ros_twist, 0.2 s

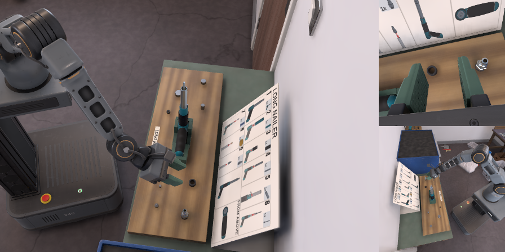R 462 -495 157, 72 -33 -61, -42 -91 -1, 40. Camera 356 -950 1132, 16 52 -84, 97 -26 2

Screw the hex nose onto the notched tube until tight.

twist: {linear: {x: -0.016, y: -0.177, z: -0.112}, angular: {x: -0.01, y: -0.04, z: -0.22}}
gripper: {position: 0.040}
